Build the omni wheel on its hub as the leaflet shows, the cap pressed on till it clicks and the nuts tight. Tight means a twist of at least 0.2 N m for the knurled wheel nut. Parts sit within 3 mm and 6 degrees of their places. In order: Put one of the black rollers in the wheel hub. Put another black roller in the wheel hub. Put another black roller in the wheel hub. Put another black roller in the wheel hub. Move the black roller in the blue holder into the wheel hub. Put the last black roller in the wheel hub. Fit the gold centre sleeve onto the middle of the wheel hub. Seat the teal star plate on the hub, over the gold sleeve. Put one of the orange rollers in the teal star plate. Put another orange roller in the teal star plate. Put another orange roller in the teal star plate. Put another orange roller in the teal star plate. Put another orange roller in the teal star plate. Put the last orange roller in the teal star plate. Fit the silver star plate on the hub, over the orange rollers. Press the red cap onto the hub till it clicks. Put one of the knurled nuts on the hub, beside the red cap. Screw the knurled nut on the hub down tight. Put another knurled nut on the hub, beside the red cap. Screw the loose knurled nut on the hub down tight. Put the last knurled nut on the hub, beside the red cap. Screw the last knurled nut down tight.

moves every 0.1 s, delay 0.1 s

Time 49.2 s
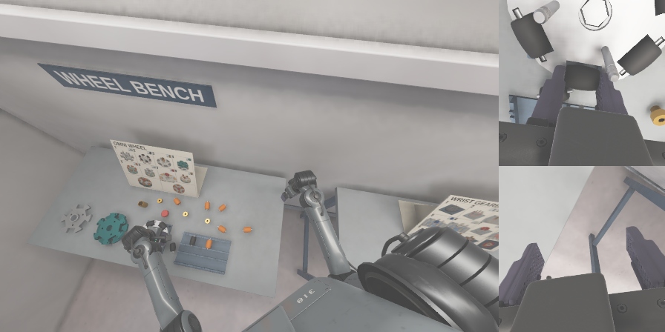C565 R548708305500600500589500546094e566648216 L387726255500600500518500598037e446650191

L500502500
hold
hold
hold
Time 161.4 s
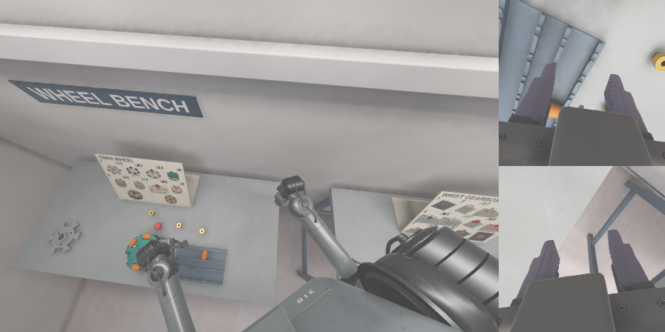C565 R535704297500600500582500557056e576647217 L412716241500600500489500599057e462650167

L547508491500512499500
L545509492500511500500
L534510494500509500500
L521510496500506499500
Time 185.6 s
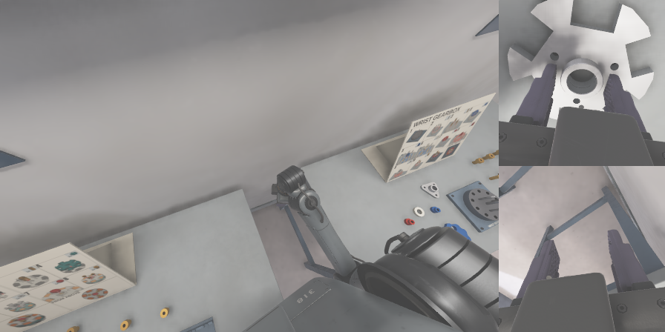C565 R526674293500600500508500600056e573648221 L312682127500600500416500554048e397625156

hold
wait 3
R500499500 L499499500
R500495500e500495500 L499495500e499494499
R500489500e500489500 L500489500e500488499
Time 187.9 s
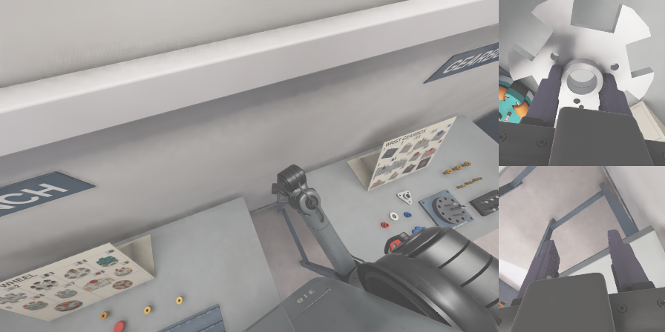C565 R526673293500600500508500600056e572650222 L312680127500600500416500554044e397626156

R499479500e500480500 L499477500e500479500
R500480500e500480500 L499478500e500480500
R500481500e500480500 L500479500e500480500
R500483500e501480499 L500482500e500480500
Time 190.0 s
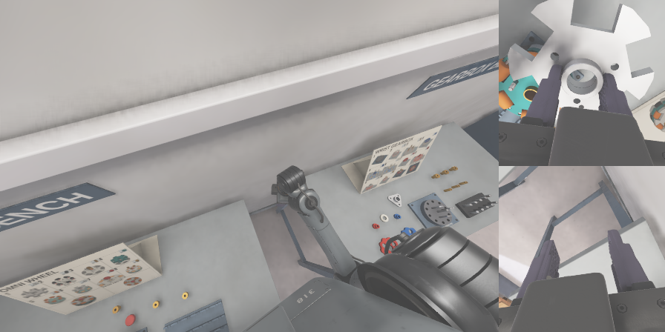C565 R526674293501600500508500600056e573648221 L342699137499600500419499559044e428646170

L548512516500503499500
L545512514500503500500
L535512511500503500500
L522511507
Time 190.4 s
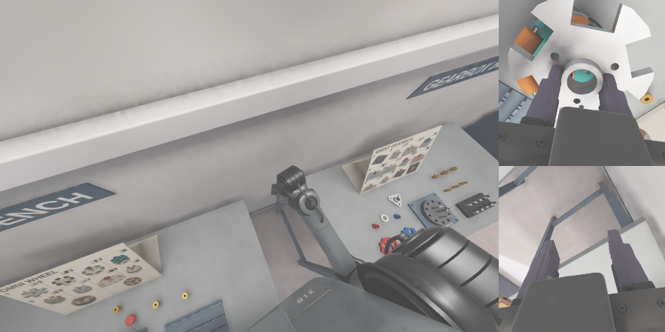C565 R526674293501600500508500600056e573648221 L366706144499600500423499563044e449651179

L509506503
hold
hold
hold
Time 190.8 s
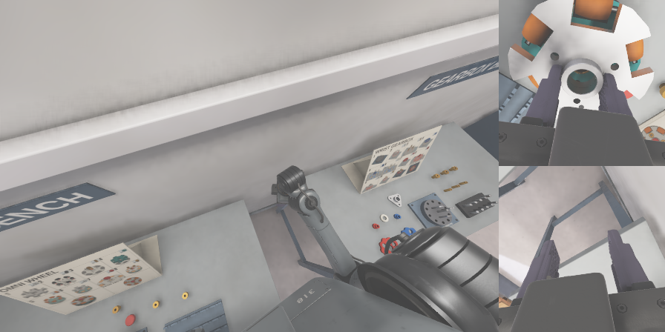C565 R526674293500600500508500600056e573648221 L372710146499600500424500565044e455651180

hold
L500499500
L500500500
L500503500
L500506500500501500500
L500507499
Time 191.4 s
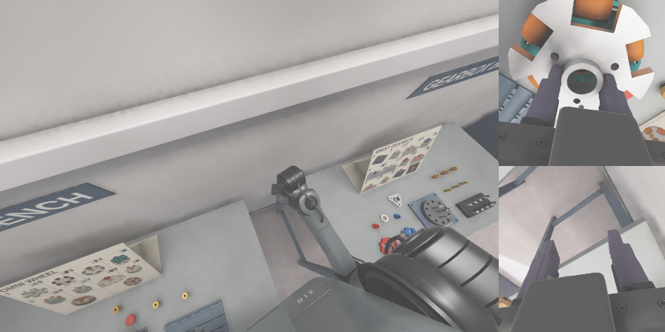C565 R526674293500600500508500600056e573648221 L372711146500600500424500565044e455651180

L500506499
L500505500
L499504500
L499501500
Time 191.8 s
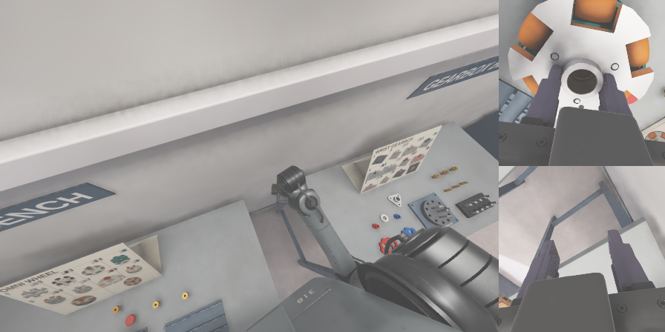C565 R526674293500600500508500600056e573648221 L372714146500600500424500565044e455651179

hold
hold
L500501500
L500503500
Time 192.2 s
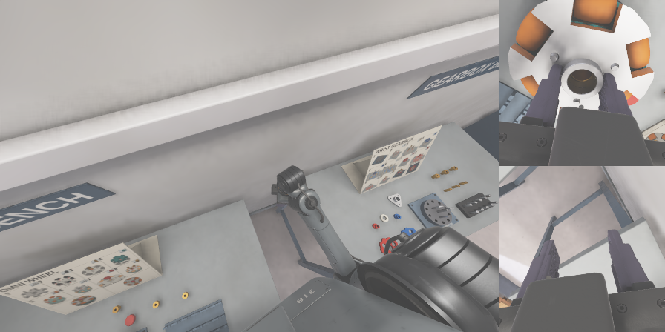C565 R526674293500600500508500600056e573648221 L372715146500600500424500565044e455651178

L499503500
L499504500500500500514
L499502500500500500510
hold
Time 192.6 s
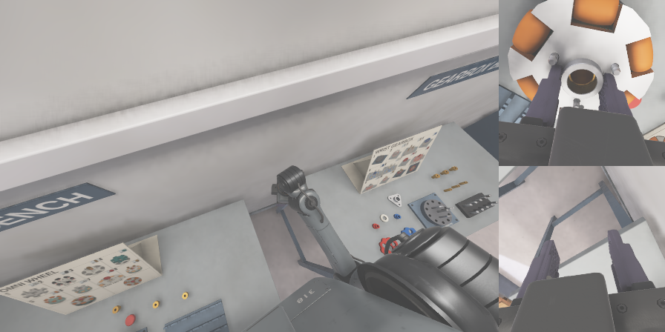C565 R526674293500600500508500600056e573648221 L372717146500600500424500565044e455651177

hold
hold
L501501500
hold
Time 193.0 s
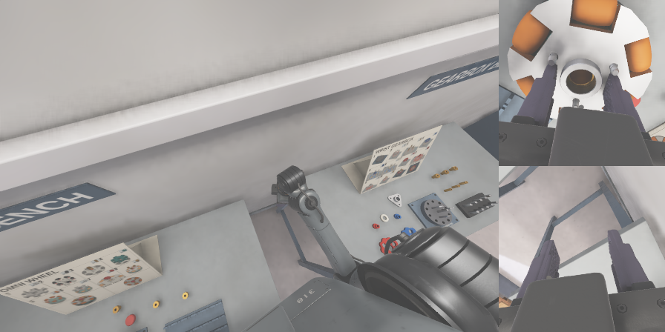C565 R526674293500600500508500600056e573648221 L372717146500600500424500565054e455651177

hold
hold
L500489500
L500479500500501500504
L499479504499506500500
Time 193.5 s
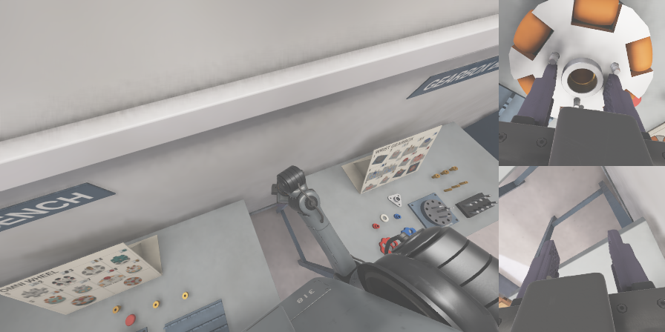C565 R526674293500600500508500600056e573648221 L372715146500600500424500565054e455651178

L498484507499512500500
L498491508500516499500
L497498509500517499500
L497501510500518500500
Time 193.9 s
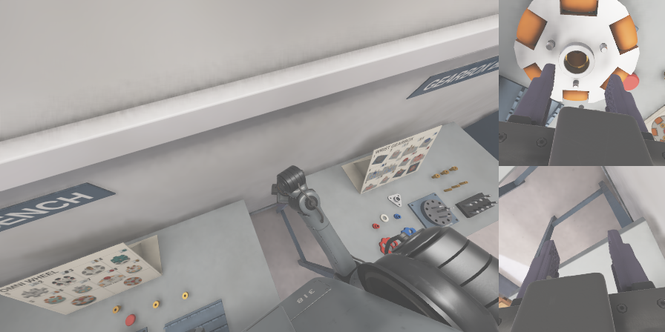C565 R526674293500600500508500600056e573648221 L372708148500600499433500574058e455651181

L498500510500518500500
L497500510500518500500e494500503
L496500510500518500500
L497500509500517500500
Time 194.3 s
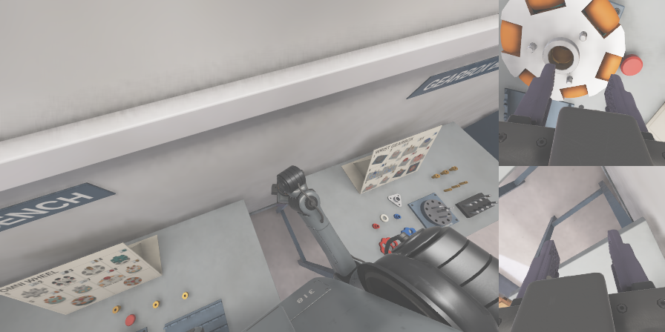C565 R526674293500600500508500600056e573648221 L371708153500600499459501591058e453651181

L498501510501517500500
L498501510501518500500
L497500510500518500500
L497500510500518500500
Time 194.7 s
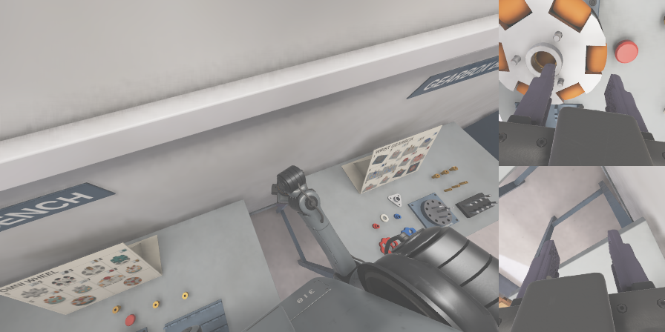C565 R526674293500600500508500600056e573648221 L369708157499600500485500599058e452651182

L498501509500518499500
L497501509500518499500
L497500510500518500500
L497500510500517500500
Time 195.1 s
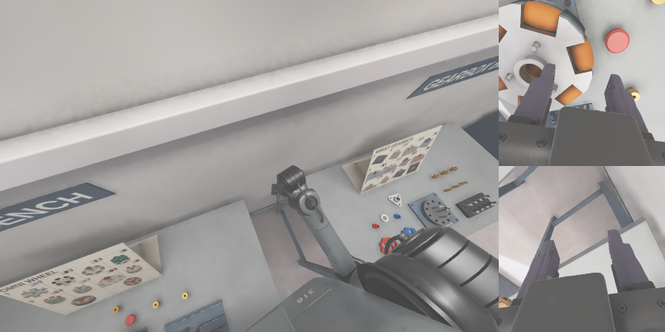C565 R526674293500600500508500600056e573648221 L368708162500600500513500599058e450651182

L497501510500517500500
L497502509500518500500
L497503509500518500500
L497504510500518500500
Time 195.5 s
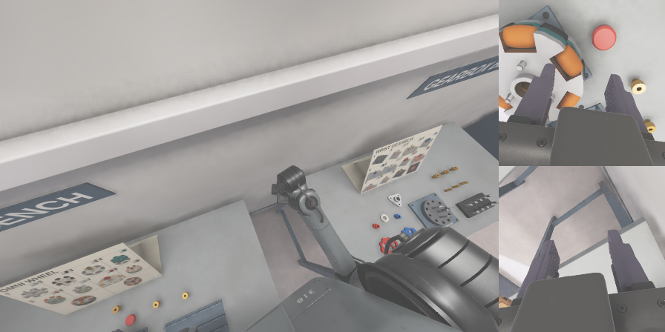C565 R526674293500600500508500600056e573648221 L367709165500600499536501593058e449651181

L496504510500518500500
L496503509500518500500
L496503509500517500500
L497504509501517500500
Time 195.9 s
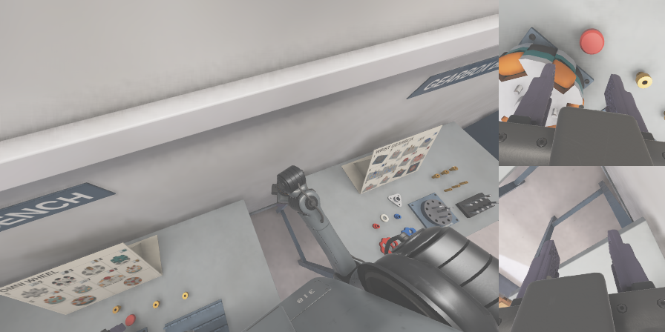C565 R526674293500600500508500600056e573648221 L365710170500600499563501578058e447651179

L497503508501516500500
L497502507500513500500
L498501505500509500500
L500501502500505500500
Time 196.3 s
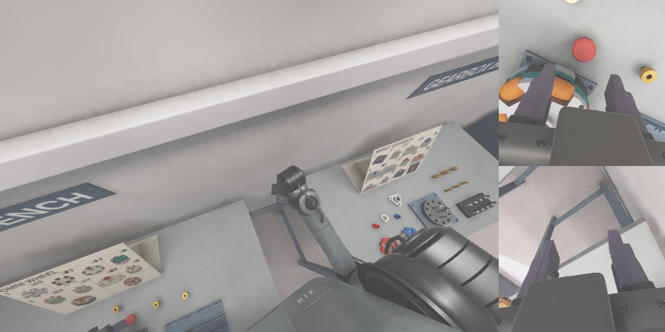C565 R526674293500600500508500600056e573648221 L364711174500600500578500562058e445650178

hold
hold
hold
L499500502
L499500504 B499500502
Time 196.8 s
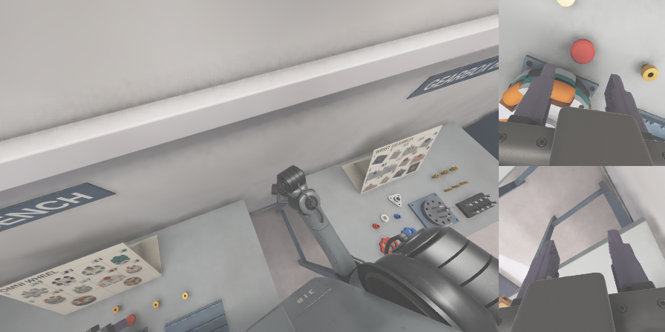C565 R526674293500600500508500600056e573648221 L364712174500600500582500557058e445650177

L498500507500501500500 B499501505
L498500510500502500500 B498501508
L497499513500502500500 B497501511
L498500516500502500500 B497501513
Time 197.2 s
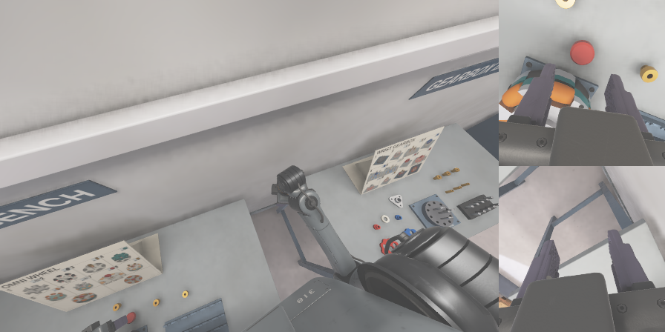C565 R526674293500600500508500600056e573648221 L363712177500600500583500556058e444650177

L498500519500503500500 B497501515
L497500522500504500500 B496501517
L497500524500504500500 B495501519
L498500525500504500500 B495502520
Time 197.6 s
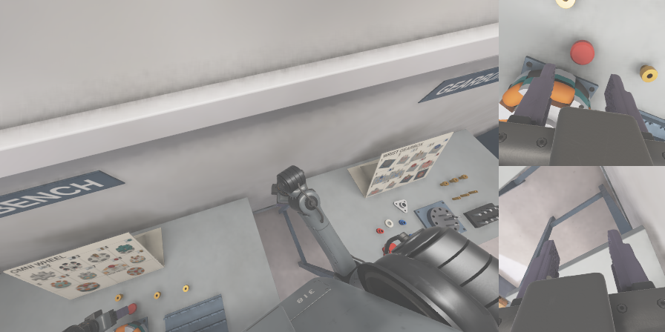C565 R526674293500600500508500600056e573648221 L362712186500600499585500552058e443650178

L498500528501504500500 B495502521
L497500529501504500500 B495502522
L498500529500504500500 B494502522
L499500529500504500500 B494502523
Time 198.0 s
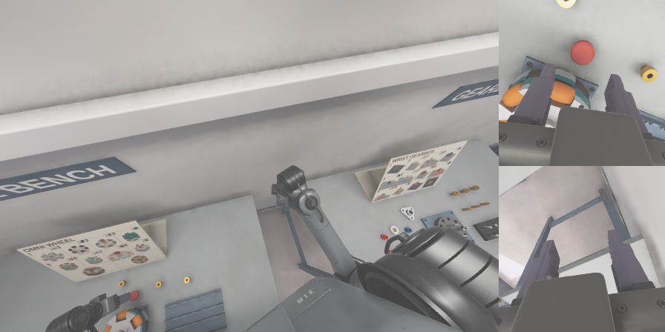C565 R526674293501600500508500600056e573648221 L361712198500600500588500547058e441650179

L500500529500505500500 B494502523
L500500529500505500500 B495502522
L500500528500504500500 B495501521
L501500527500504500500 B495501521
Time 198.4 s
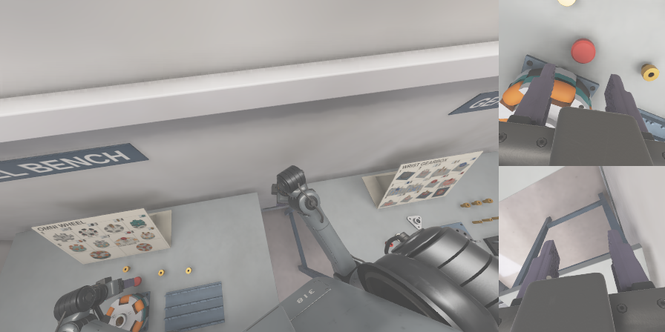C565 R526674293501600500508500600056e573648221 L361712209500600499591500541058e438649180

L502500525501504500500e491497504 B495502519
L501500522501503500500e491497504 B496502517
L500499519500503500500 B496501516
L502500518500503500500 B497501514
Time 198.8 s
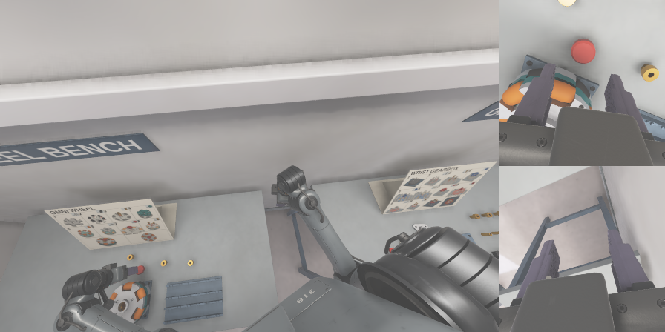C565 R526674293501600500508500600056e573648221 L362712220500600500593500536058e435648182

L503501514500502500500 B497501511
L501500511500501500500 B498501509
L500499508500501500500 B499500506
L500500505 B499500503
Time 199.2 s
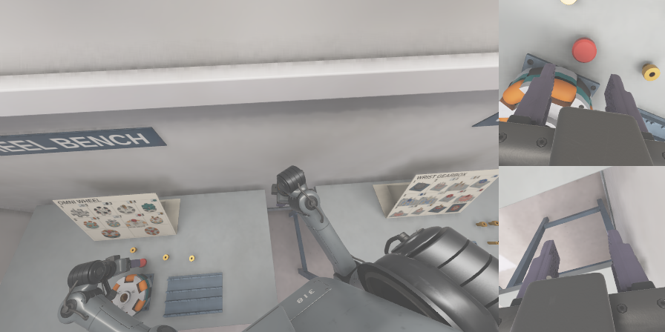C565 R526674293501600500508500600056e573648221 L363712228500600499595500532058e433648184

hold
hold
hold
hold
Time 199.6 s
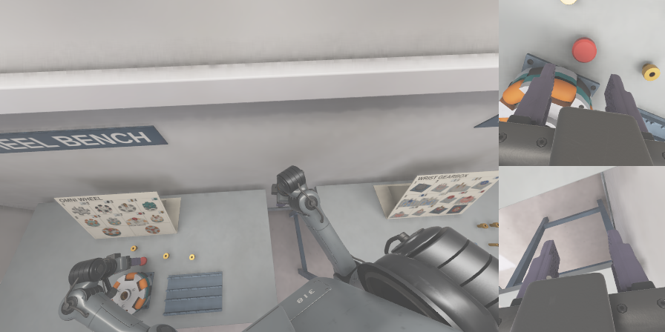C565 R526674293500600500508500600056e573648221 L363712229500600499595500532058e432648184

hold
L500496501
L501496502
L501515503500501500500
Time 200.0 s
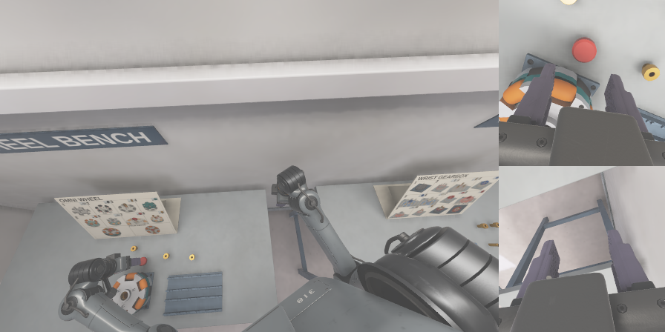C565 R526674293500600500508500600056e573648221 L363711229500600500595500532058e433648185

L501536501
L500537498
L499527499
L500514500501500500500
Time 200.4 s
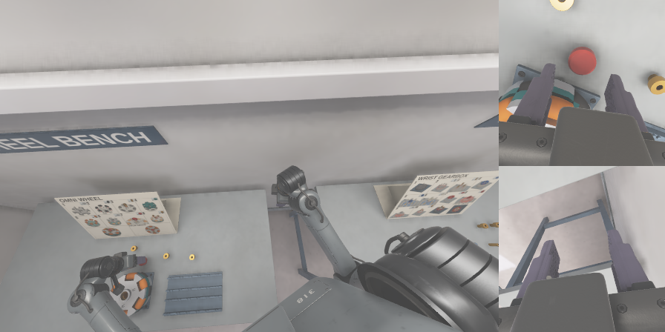C565 R526674293500600500508500600056e573648221 L363722230500600499595500531058e427646179

L500504499
hold
hold
L500508501
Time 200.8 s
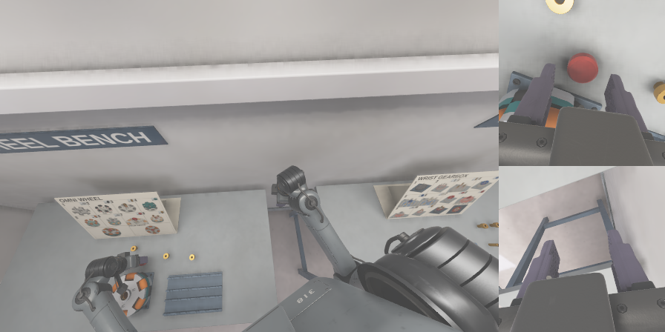C565 R526674293500600500508500600056e573648221 L363726230500600500595500531058e426646178

L500515501
L500516500
L500513500
L500508500
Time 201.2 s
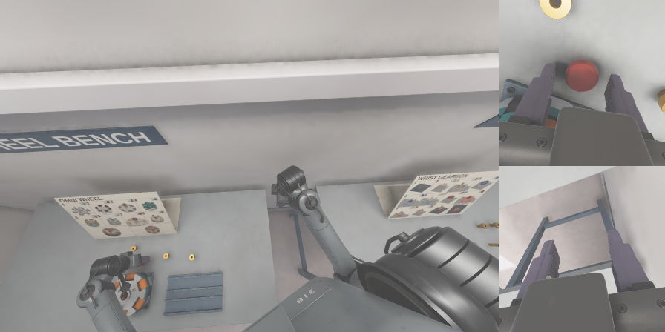C565 R526674293500600500508500600056e573648221 L363731230500600500595500531058e424645177

hold
L500500500
L501500500500500500466
hold
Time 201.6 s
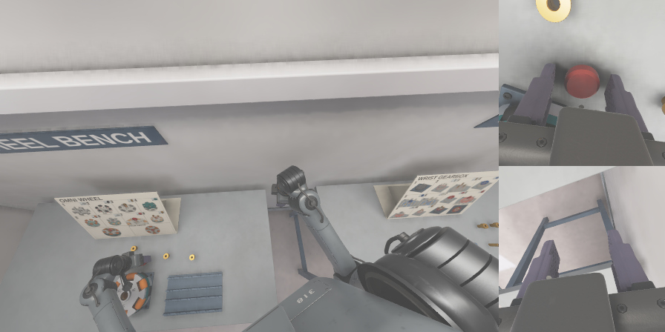C565 R526674293500600500508500600056e573648221 L363733230500600500595500531058e423645177

hold
hold
hold
hold
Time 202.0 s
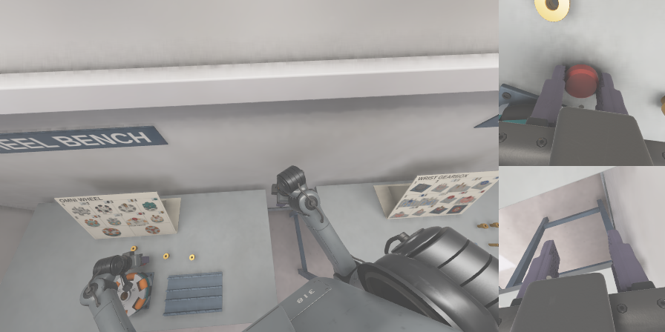C565 R526674293500600500508500600056e573648221 L363733230500600500595500531037e423645177

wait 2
L500490500
L500478501
L500466501
L500458499
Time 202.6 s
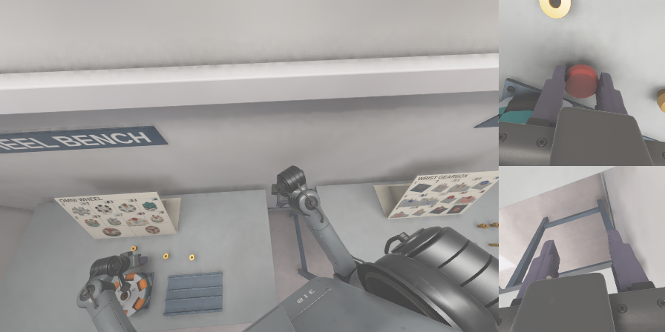C565 R526674293500600500508500600056e573648221 L363728230500600500595500531036e425646177

L499457491500500500500
L499462481
L499478466
L499493455
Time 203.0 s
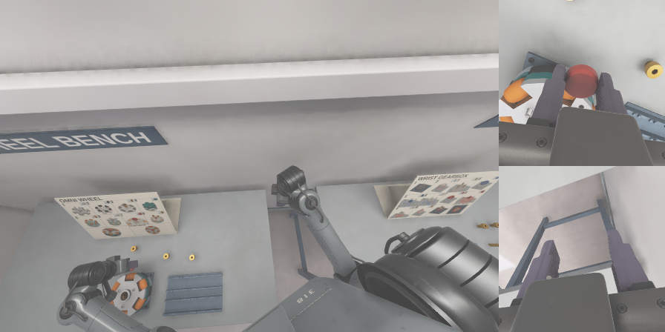C565 R526674293500600500508500600056e573648221 L363710226499600501595500531036e434648185

L499499450
L500501453
L499504465
L499506477e505501490
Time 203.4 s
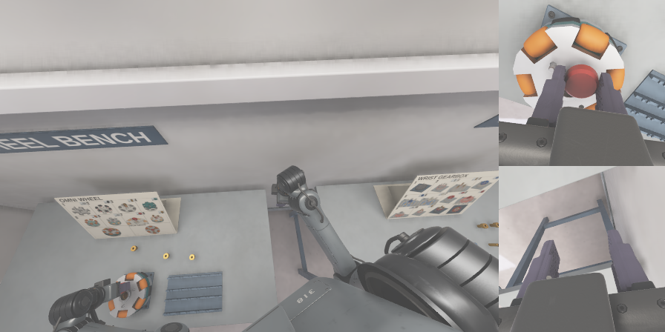C565 R526674293500600500508500600056e573648221 L362709206500600501595500531036e440649185

L499504489
hold
hold
hold
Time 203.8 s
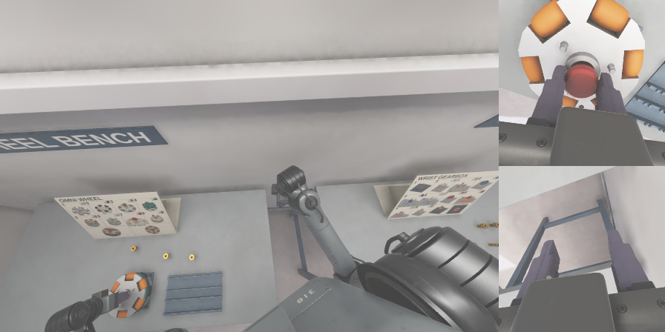C565 R526674293500600500508500600056e573648221 L362710200500600500595500531036e441650182

hold
L501502500
L501503500
L500504500
L499504501
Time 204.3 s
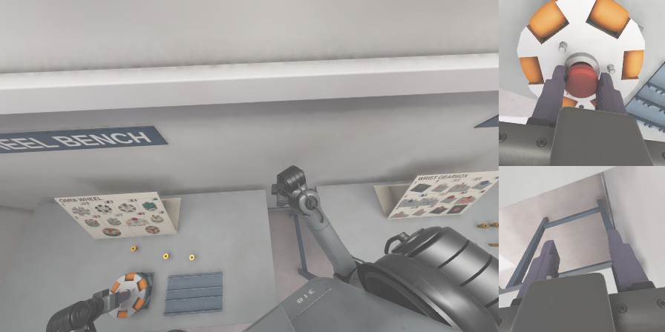C565 R526674293500600500508500600056e573648221 L362711200500600500595500531036e441650181

L500504500
L500504500
L500503500
hold
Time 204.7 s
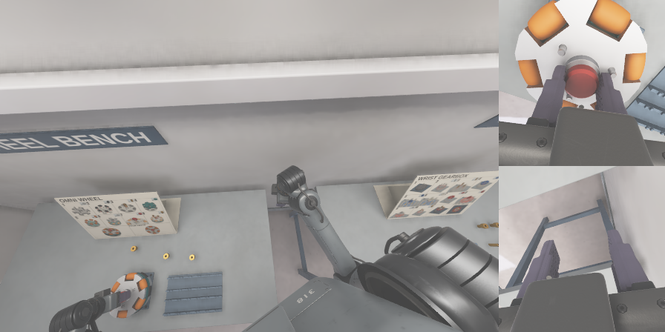C565 R526674293500600500508500600056e573648221 L362713200500600500595500531036e440650178

hold
L501503500
L501505500
L500506500
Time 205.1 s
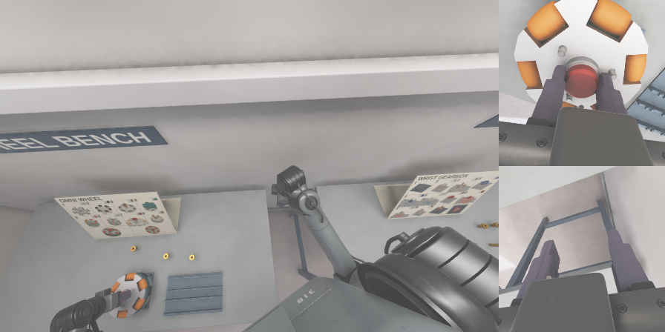C565 R526674293500600500508500600056e573648221 L362713200500600500595500531036e440650177

L501508500
hold
hold
L501504500
L501501499
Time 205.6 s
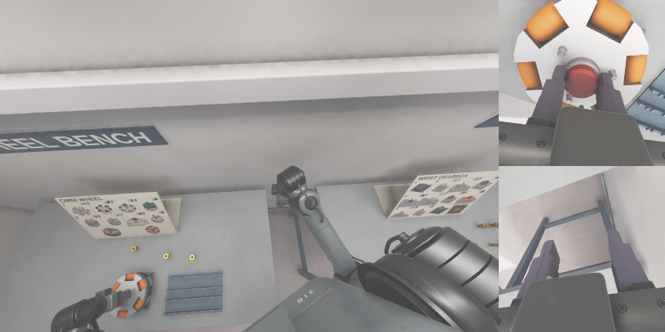C565 R526674293500600500508500600056e573648221 L362714200500600500595500531036e440650177

L501499499
L500497500
L500497500
hold
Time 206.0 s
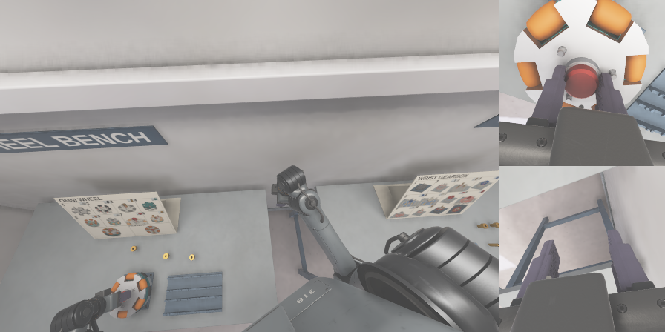C565 R526674293500600500508500600056e573648221 L362713200500600500595500531036e440650178

hold
hold
L500500500
L500502500500500500515
L500501500500500500512
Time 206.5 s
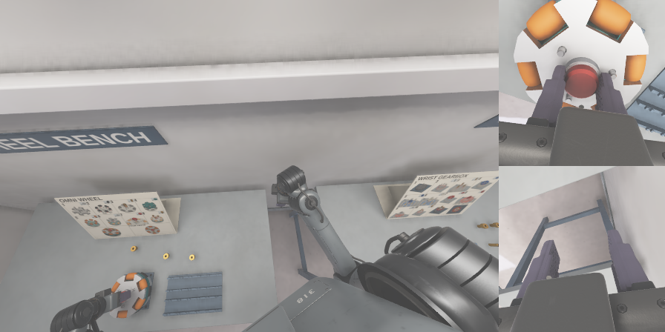C565 R526674293500600500508500600056e573648221 L362713200500600500595500531036e440650178

L500500500
hold
hold
hold
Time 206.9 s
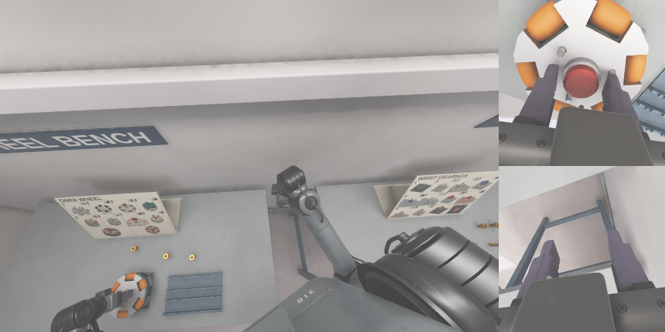C565 R526674293500600500508500600056e573648221 L362713200500600500595500531049e440650177

hold
hold
L502490501500499500500
L507482504500496499500
L518486511500490499503
